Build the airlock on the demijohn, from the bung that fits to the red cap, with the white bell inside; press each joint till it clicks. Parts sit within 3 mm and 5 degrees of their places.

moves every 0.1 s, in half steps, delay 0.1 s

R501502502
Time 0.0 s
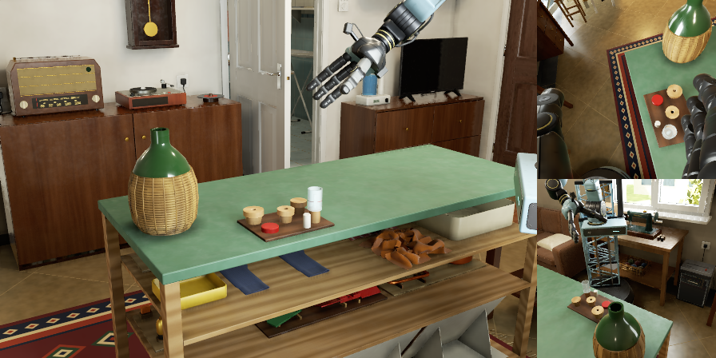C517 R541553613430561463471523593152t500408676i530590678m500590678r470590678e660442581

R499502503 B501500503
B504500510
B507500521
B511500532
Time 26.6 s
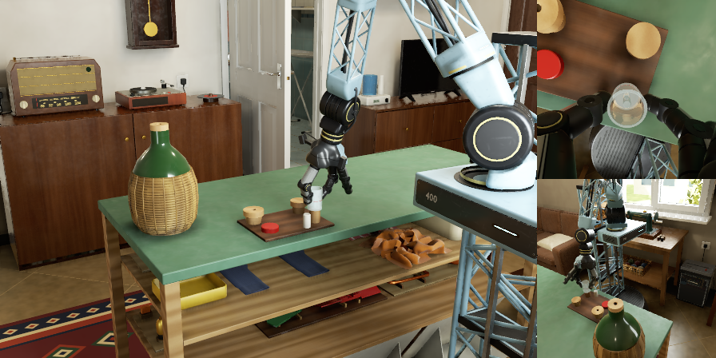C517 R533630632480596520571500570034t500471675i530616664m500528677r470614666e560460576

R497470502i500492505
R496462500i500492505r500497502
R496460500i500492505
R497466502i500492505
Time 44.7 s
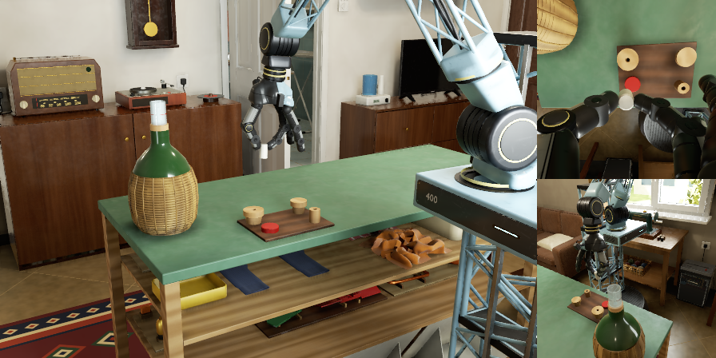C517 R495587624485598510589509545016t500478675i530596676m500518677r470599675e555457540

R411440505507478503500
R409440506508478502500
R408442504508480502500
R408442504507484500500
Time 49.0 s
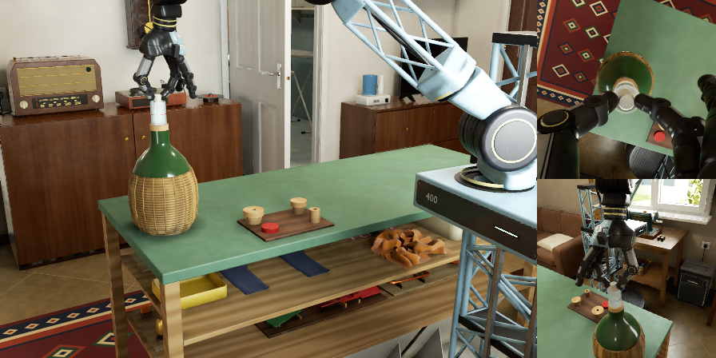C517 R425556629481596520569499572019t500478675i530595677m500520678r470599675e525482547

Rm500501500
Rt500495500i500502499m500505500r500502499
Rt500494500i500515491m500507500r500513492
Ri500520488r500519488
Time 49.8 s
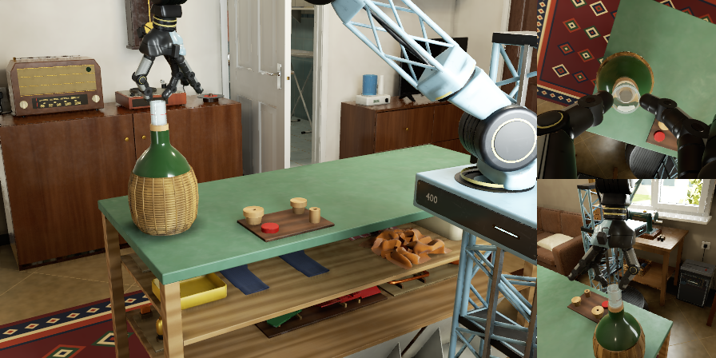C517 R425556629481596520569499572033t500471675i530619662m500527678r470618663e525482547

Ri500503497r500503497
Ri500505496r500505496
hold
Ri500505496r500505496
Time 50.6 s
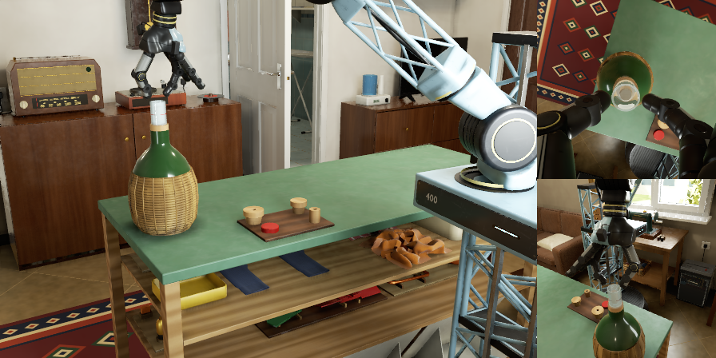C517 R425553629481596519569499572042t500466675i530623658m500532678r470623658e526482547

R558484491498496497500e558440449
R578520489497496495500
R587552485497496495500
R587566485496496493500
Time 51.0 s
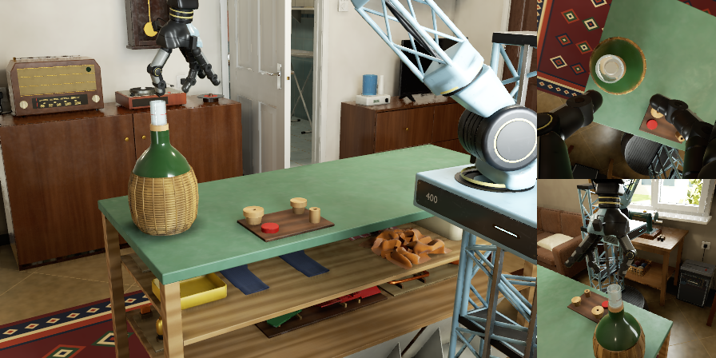C517 R439553627483597517567499574060t500457675i530623659m500541678r470623659e533475543

R584572487495494492500
R579576490495494492500
R576580490495494492500
R577578487495494492500
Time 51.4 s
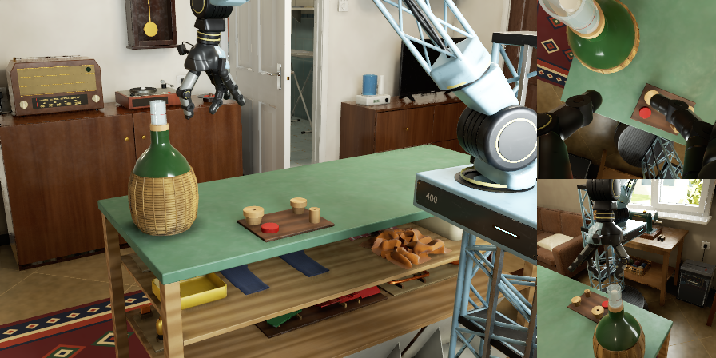C517 R457568624486598513564499577061t500457675i530623659m500541678r470623659e541467540

R575582488495494492500
R574584489495494492500
R573586492495494492500
R568586492495494492500
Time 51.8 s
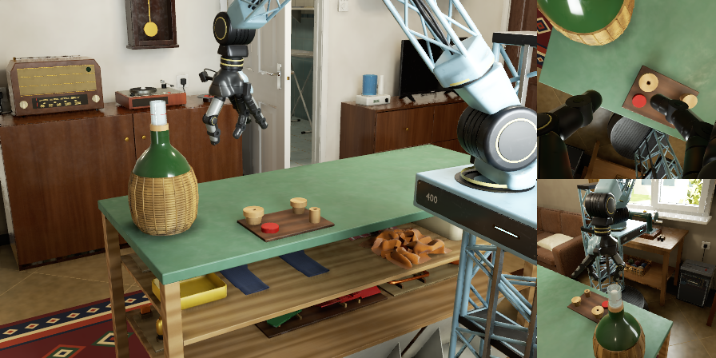C517 R473584621490599509560499580061t500457675i530623659m500541678r470623659e545464541

R565588490494494494500
R563592491494494494500
R560596493496494493500
R555598494496494493500
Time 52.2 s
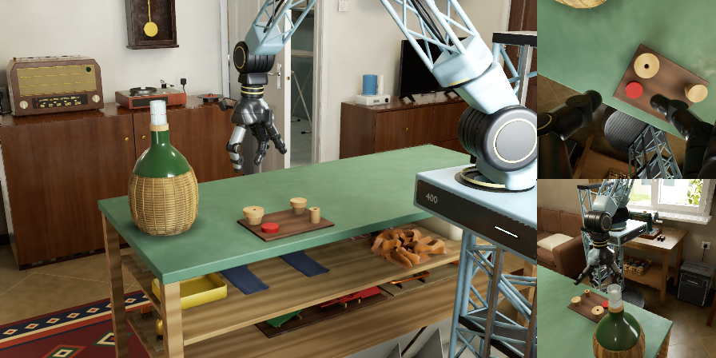C517 R488603618494600504556500583061t500457675i530623659m500541678r470623659e544465545

R547602492496496493500
R542602495496496493500
R531600497497496495500
R519588500498496497500
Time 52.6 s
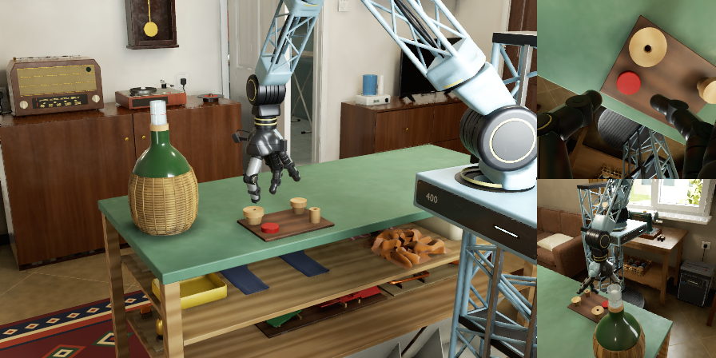C517 R498624617499600501553500585061t500457675i530623659m500541678r470623658e538470551

R510570501
R503550501
R499530498
R497514499
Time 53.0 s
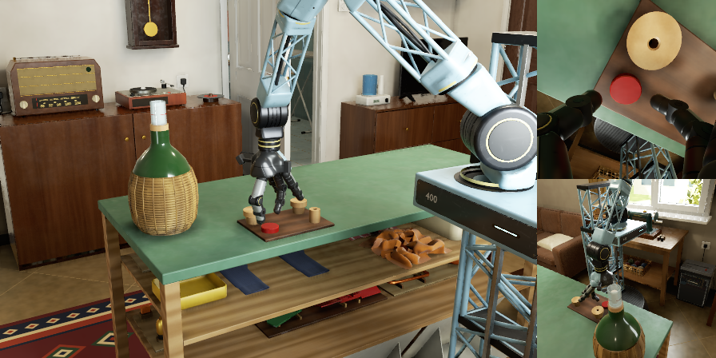C517 R500637617500600500552500586061t500457675i530623659m500541678r470623658e531477556

R498506497500500500500
hold
hold
hold
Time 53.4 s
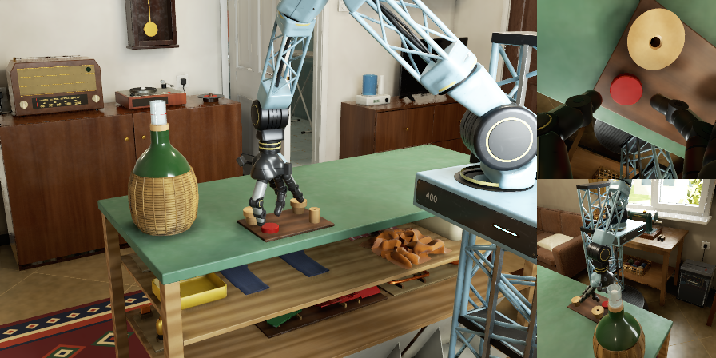C517 R500637616500600500552500586061t500457675i530623659m500541678r470623658e531478556

R495512503
R495522503
R497532502
R498534504
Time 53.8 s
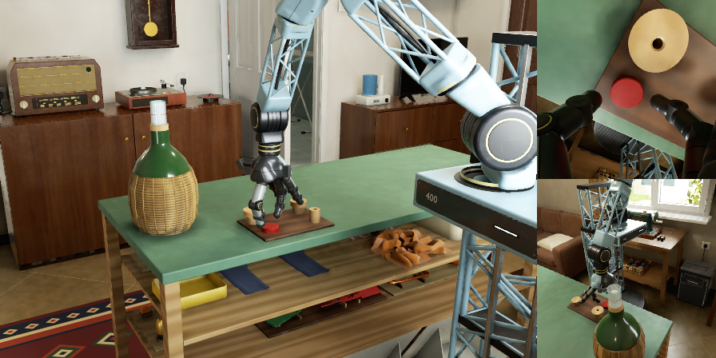C517 R500640616500600500551500586061t500457675i530623659m500541678r470623658e530479557

R498528504
R498520501
R497512499
hold
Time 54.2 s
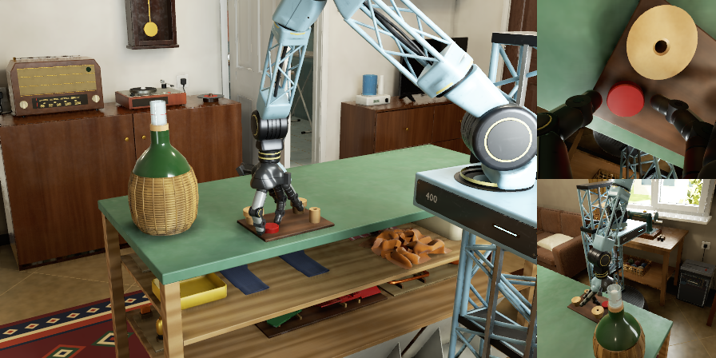C517 R500644617500600500552500586061t500457675i530623659m500541678r470623658e527482560

hold
hold
hold
hold
R498506501
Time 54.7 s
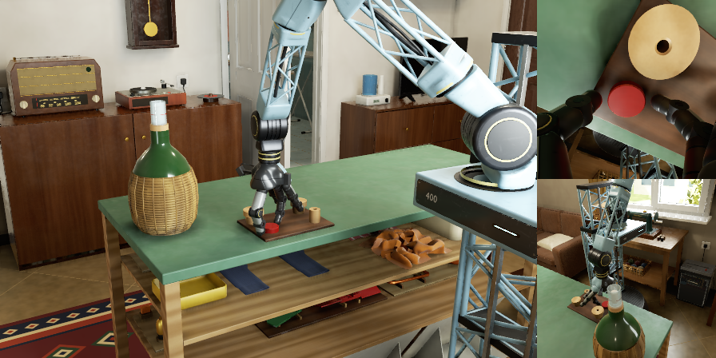C517 R500644616500600500552500586062t500457675i530623659m500542678r470623658e527482559

hold
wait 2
R499506498t500503501i500502498m500497501r500502498
Rt500504500m500495500
R499506498t500505500
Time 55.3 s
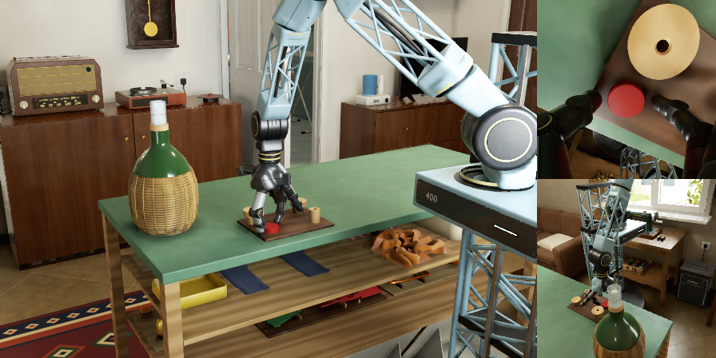C517 R500644616500600501551499586061t500457676i530623659m500541678r470623659e527482559

Rt500505500m500495500r500502498
Rt500505500m500495500
Rt500505500
Rt500505500m500495500
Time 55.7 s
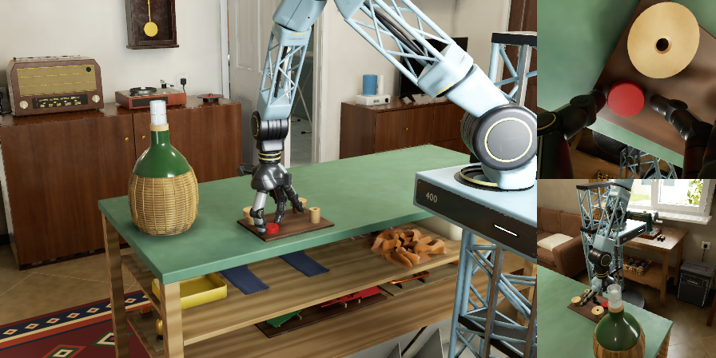C517 R500644616500600501551499586054t500462676i530622659m500540678r470622659e527482559

Rt500505500m500495500
Rt500505500
Rt500505500m500495500
Rt500501500
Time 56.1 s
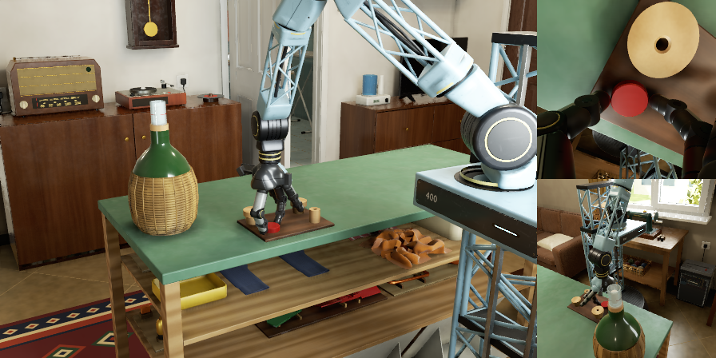C517 R500644616500600501551499586048t500468676i530622659m500540678r470622660e527482559

Rt500503499i500502498m500493498r500502498
Rt500507498i500498501m500486497r500498501
R497506499t500511497i500494505m500480495r500494505
R498496501i500492506r500493506
R498486501t500511497i500494504r500494504
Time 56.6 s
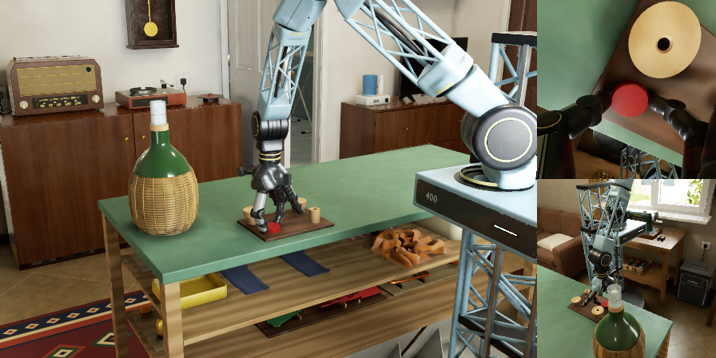C517 R500645616500600501552500586045t500469675i530617664m500537678r470617664e527482559

R497476502i500496503r500495503
R497472502i500499500r500495503
R496482500i500501499r500493505
Rr500492505
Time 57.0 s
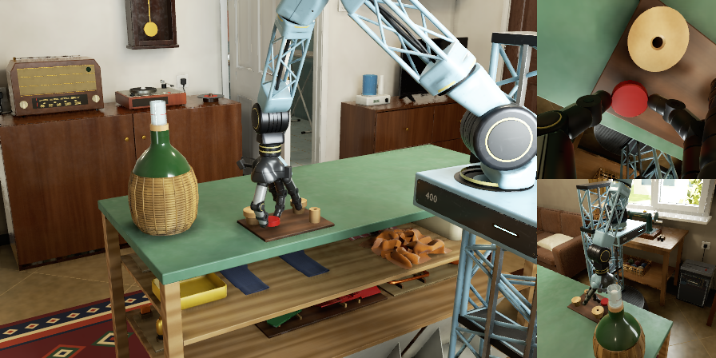C517 R500639616500600500552500586044t500469675i530607670m500537678r470609669e530479557

Ri500495503r500495503
Rr500501499
R498500501i500495503r500500499
R497488502i500497502r500498501
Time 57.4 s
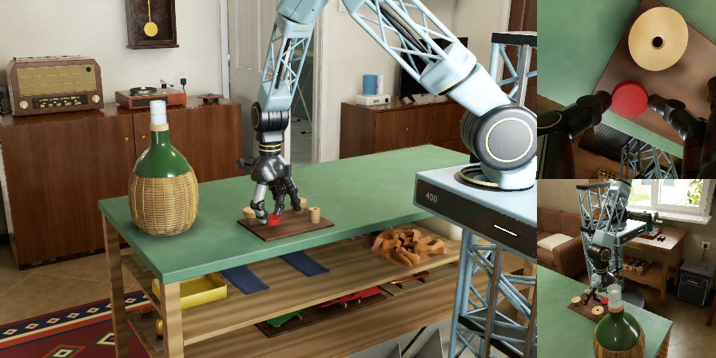C517 R500639616500600500552500586044t500469675i530604673m500537678r470604672e530478557

R494472502i500498501r500496502
R488450503r500495502
R481432503
R467416504t500512497i500499500r500496501
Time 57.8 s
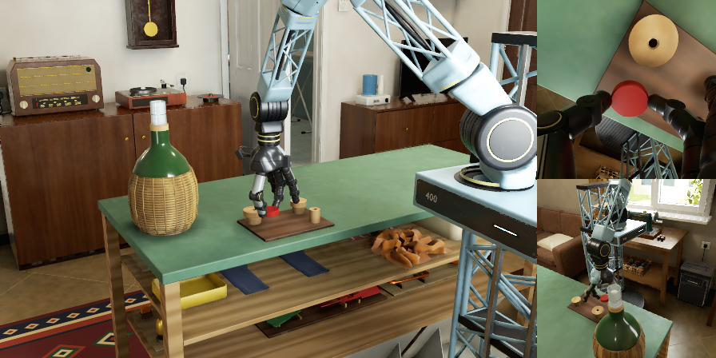C517 R499630616500600500552500586044t500469675i530601674m500537678r470599675e533475554

R455406507r500496501
R444402509i500498501
R438406511i500497501m500482496r500499501e532472461
R432408512e526478467
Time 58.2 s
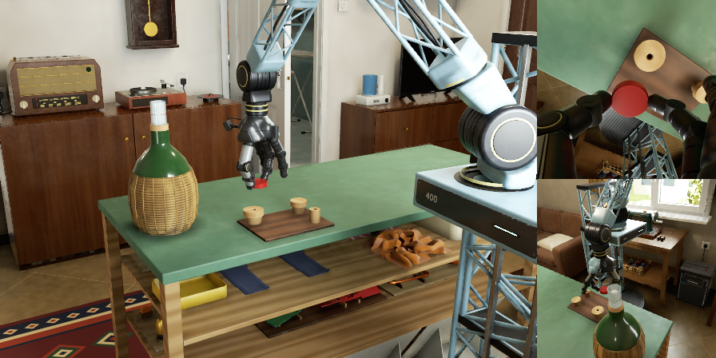C517 R490610617499600501552500586044t500470675i530600674m500537678r470594676e540469548

R427412515e522482474
R424414515i500497501e518486479
R422416516498500501500e513490483
R419418518
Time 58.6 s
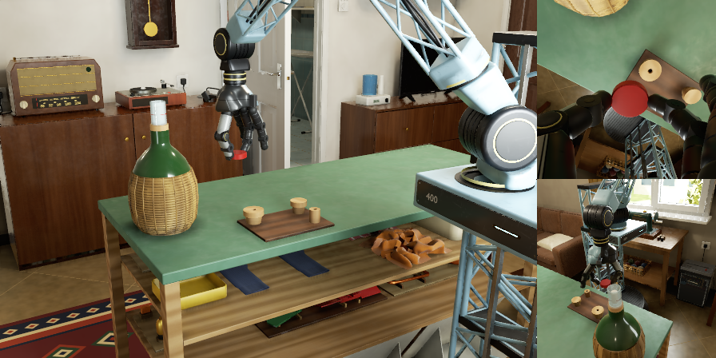C517 R476590619500600501552500586044t500470676i530596676m500537678r470595676e540468545

R417418519
R415420516
R414422514
R413424512
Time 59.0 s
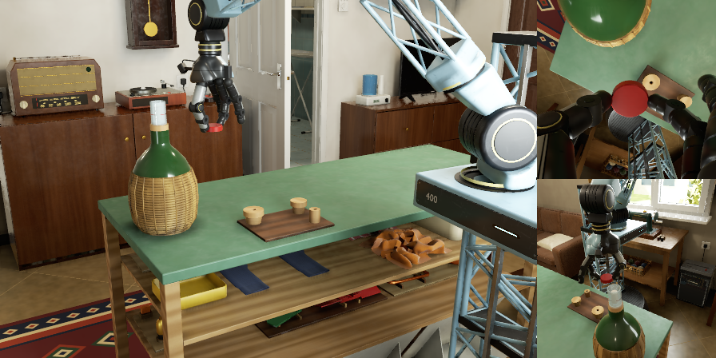C517 R459572622499600500552500585044t500470676i530595676m500537678r470595676e537471547

R411424513
R408428516
R409434517
R414450517
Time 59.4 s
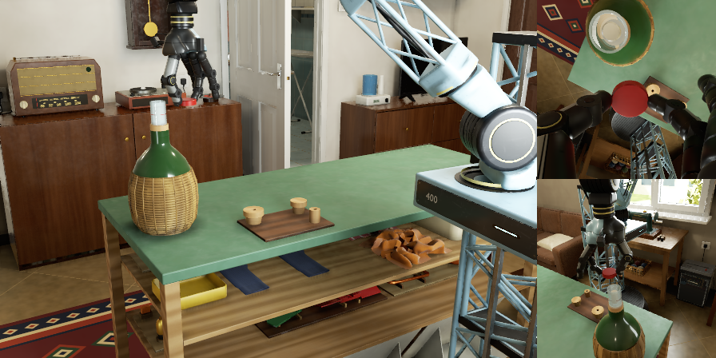C517 R442555624500600501552500585044t500470676i530595676m500537678r470595676e529478553

R422470516
R444500512
R467520507
hold
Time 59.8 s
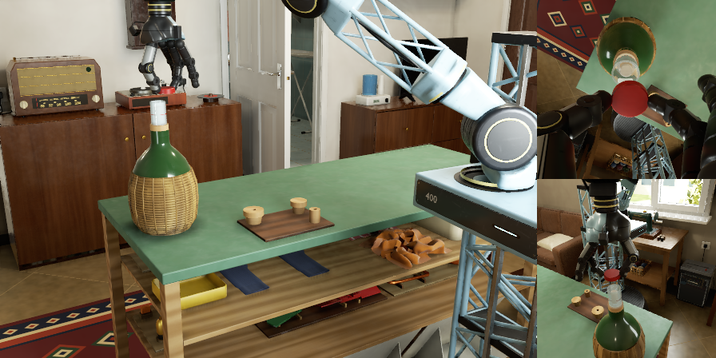C517 R429551627500600500552500586044t500470676i530595676m500537678r470595676e521490562

R491510496
hold
hold
hold
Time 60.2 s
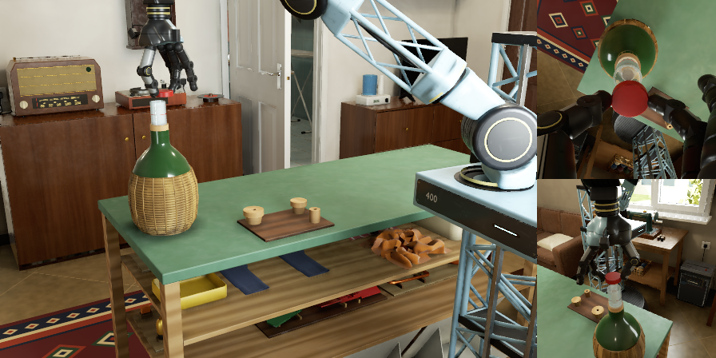C517 R429552626499600500552500586044t500470676i530595676m500537678r470595676e521490562

hold
R494504506
R493504507
hold
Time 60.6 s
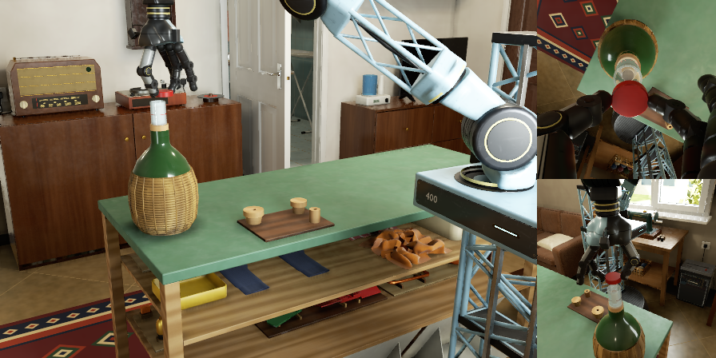C517 R429552627499600500552500586044t500470676i530595676m500537678r470595676e520491563

hold
hold
hold
R486504500t500510497m500485497
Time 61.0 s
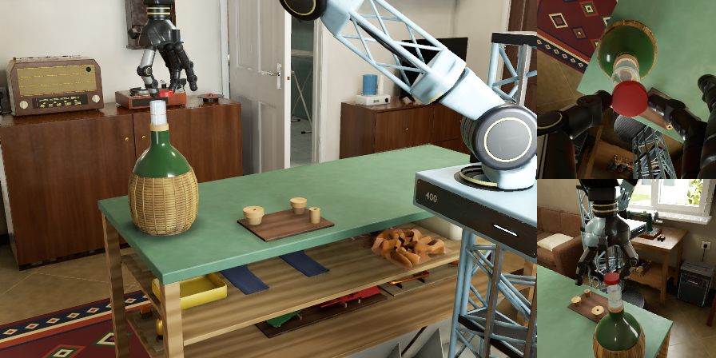C517 R428552627499600500552500586044t500470676i530595676m500537678r470595676e520491563

R477506505t500508498m500488498
R472512508t500506498m500490499
R473516510t500505499m500492499
R481520507498500501500i500501500m500493499r500501499
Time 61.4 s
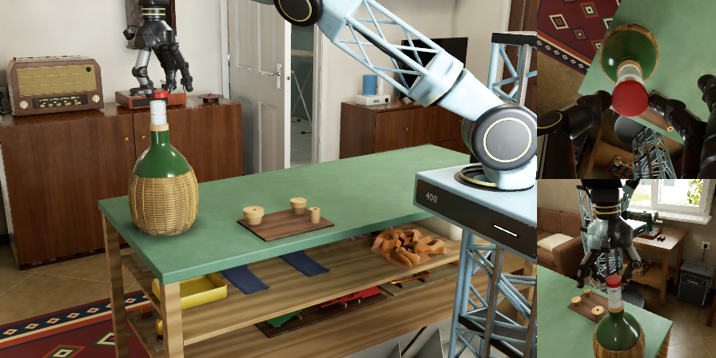C517 R425553627499600500552500586045t500470675i530595676m500538678r470595676e518494565

R488520503t500504499i500504498m500493499r500504498
R494522499i500506497m500494499r500506497
R494522499t500503499i500507497r500507497
R494524502i500507497m500495499r500507497
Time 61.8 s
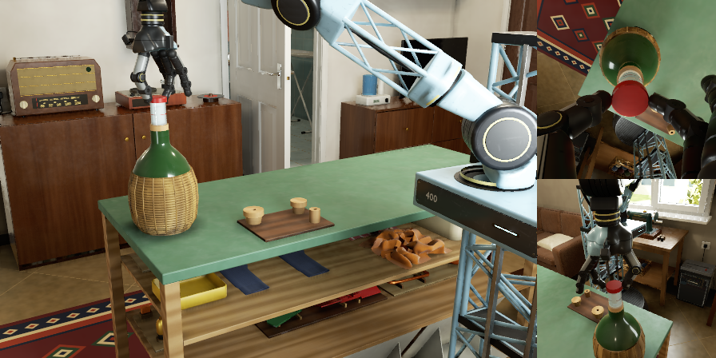C517 R424557628499600499552501586046t500469676i530599674m500538678r470599674e517496566

R495522503i500505497r500506497
R494514502i500504497r500504497
Ri500504498r500503498
Ri500504498r500503498
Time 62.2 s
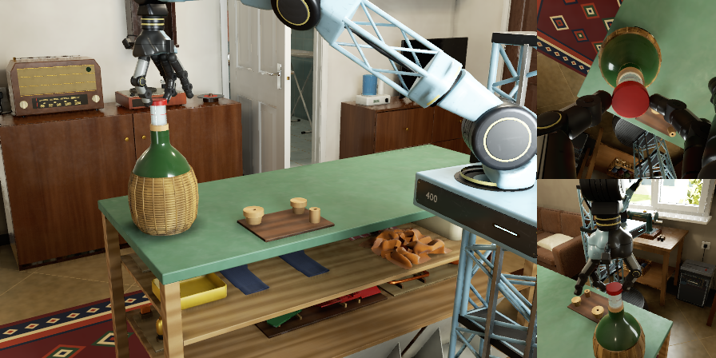C517 R424559628498600500552501586046t500469675i530606671m500539678r470606671e517496565

R495510503500500500500t500502500r500503498
Ri500501499
Rr500502499
Rt500505499i500502498m500491499r500502499
R494508502t500513496i500501499m500478495
Rt500523492i500498501m500464489r500497502
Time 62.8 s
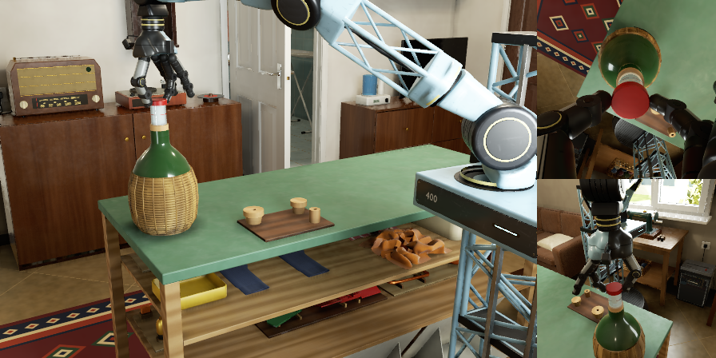C517 R424559628498600500552501586045t500469675i530610668m500538678r470610668e517496565

R496514500t500527489i500493504m500457484r500493504
R496518500t500526490i500492505r500492505
R496520500t500526490i500492504r500492505
R494522502i500492504r500493504
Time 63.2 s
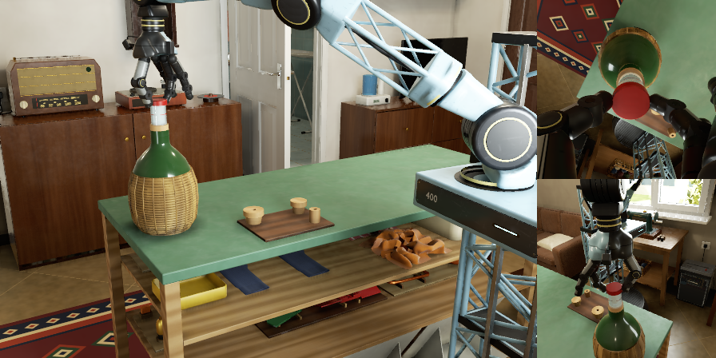C517 R424560628498600500551501586043t500471675i530603672m500537677r470604672e517496564

R494524502i500493503
R493526500
hold
R496524500i500498501r500498501
R496516500
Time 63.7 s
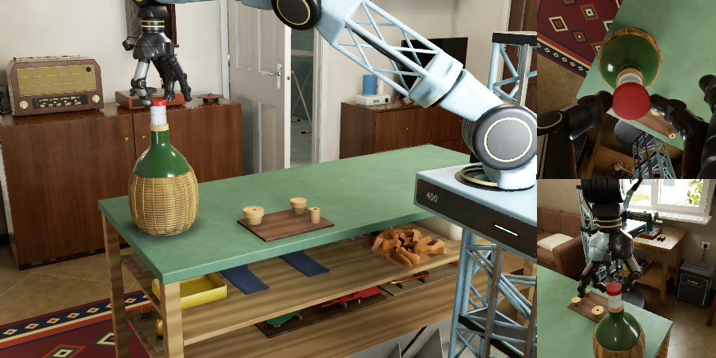C517 R424560628498600501551500586042t500472674i530596675m500537677r470598675e517496564

R494508502
R494500502
R494496499
R494496499
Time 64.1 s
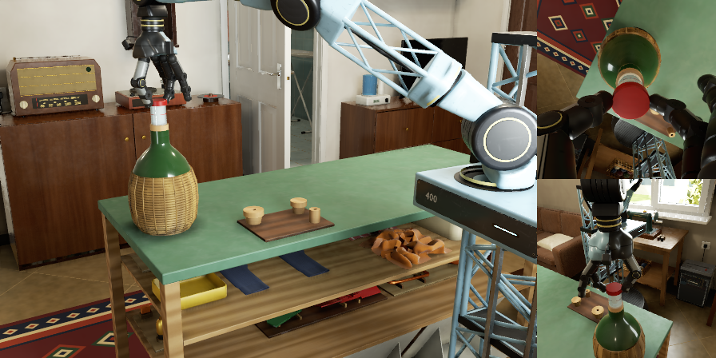C517 R424559628499600500551500586043t500471675i530594676m500537677r470597676e517496565

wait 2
R496498500t500513496m500477494
R496500500t500501500m500499500
R496502500t500499500m500501500
hold
R494504502t500499500m500499500
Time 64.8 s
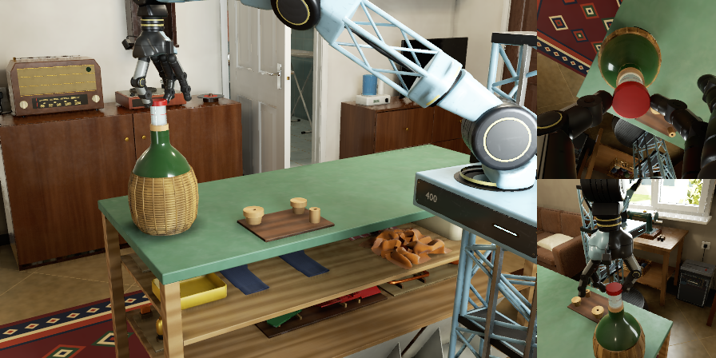C517 R424559628499600500552501586046t500470675i530594676m500539678r470597676e517496565

Rt500498500i500502499m500499500r500502499
Rt500494500i500504498m500503500r500504498
Rt500488500i500517491m500506500r500515491
Ri500520489m500506500r500520488
Ri500516490m500503500r500519487
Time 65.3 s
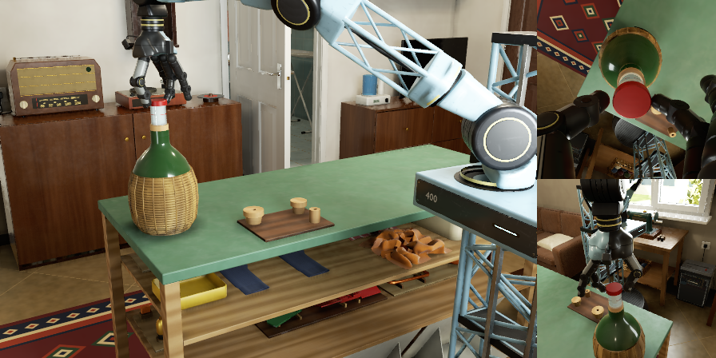C517 R424559628498600500551501586055t500464675i530600673m500543678r470602673e517496565

Rt500496501i500513491m500499500r500513490
Ri500510492m500497500r500508493
R496504500i500508494m500497500
Rm500497500
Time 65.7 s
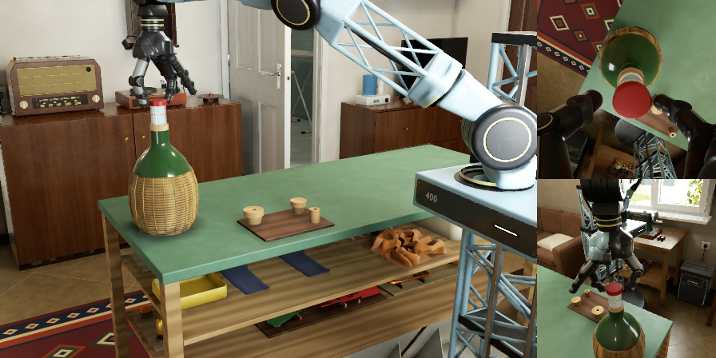C517 R424559628498600500552501586065t500457676i530620661m500545678r470622660e517496565

Rr500502499
R494504502m500498500
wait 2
R494492502t500496500m500503500
R496476500m500504500
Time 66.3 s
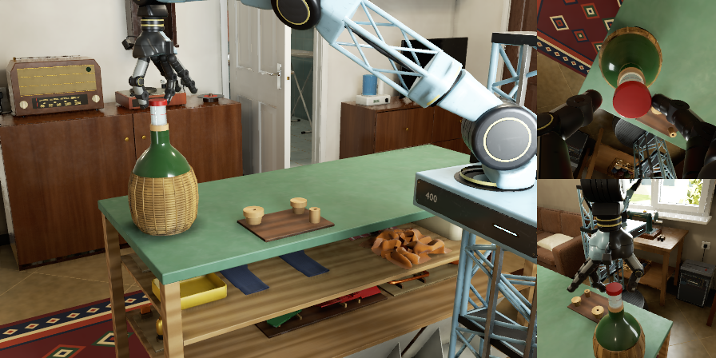C517 R424559628498600500552501586062t500456676i530625657m500542678r470625657e517496565

R498458501501500502500
R503446498503500505500
R520444490507500512500e554416428
R538450481511500517500
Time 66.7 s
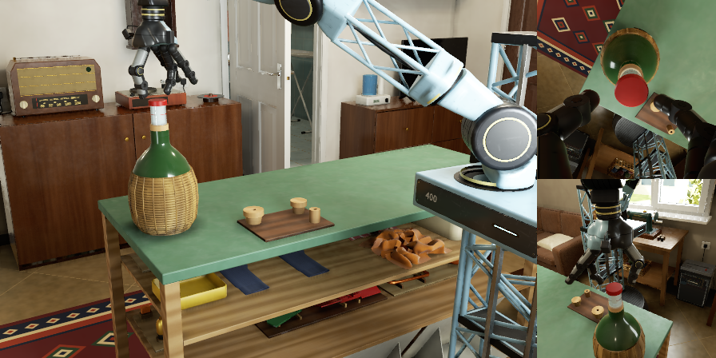C517 R424551627497600501552501586069t500453676i530624657m500546678r470625657e519492564

R549456473512500519500
R557466474513500518500
R561476476513500518500
R562484478513502518500
